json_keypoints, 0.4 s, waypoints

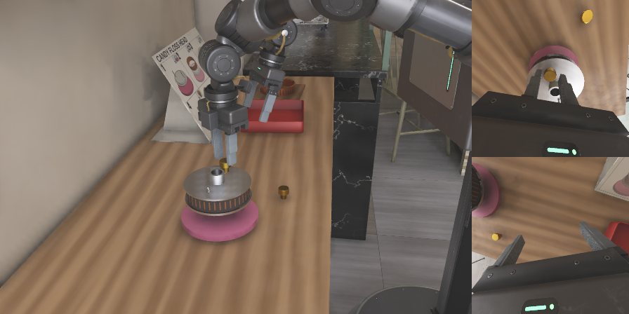R 521 -144 147, 33 9 -94, 25 -97 0, 110. L 613 87 134, 0 0 -100, -59 80 0, 33. Base. Camera 629 941 562, -4 -89 -45, -100 7 -5
{"right": {"points": [481.5, -154.4, 260.3, 504.8, -80.9, 147.6, 537.5, -206.8, 147.4]}, "left": {"points": [612.6, 86.8, 254.3, 597.1, 108.6, 134.3, 628.9, 65.6, 134.3]}, "base": [0.0, 0.0, 0.000]}

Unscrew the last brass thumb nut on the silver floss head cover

{"right": {"points": [481.5, -154.3, 260.0, 504.7, -80.9, 147.3, 537.4, -206.7, 147.1]}, "left": {"points": [612.9, 86.9, 243.1, 597.4, 108.6, 123.1, 629.0, 65.4, 123.1]}, "base": [0.2, 0.0, 0.000]}
